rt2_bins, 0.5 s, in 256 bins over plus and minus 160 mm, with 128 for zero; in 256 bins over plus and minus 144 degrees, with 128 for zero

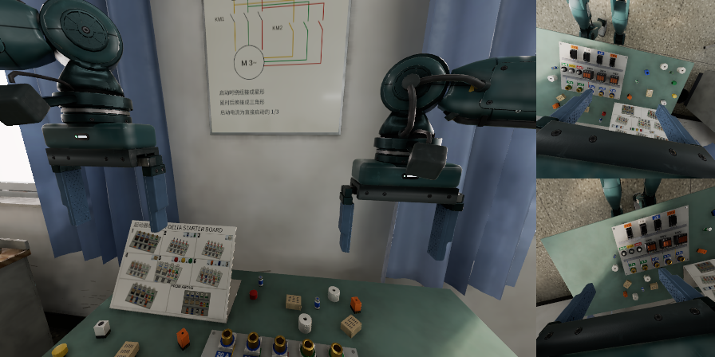R 400 -116 442, 0 0 -100, 0 100 0, 110. L 333 252 489, 0 0 -100, 0 100 0, 110. Base. Head 9 13. Camera 122 15 599, 96 15 -23, 16 -99 0

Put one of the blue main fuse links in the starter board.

0 128 128 128 128 128 128 0 128 128 128 128 128 128 0 188 114 129 128 128
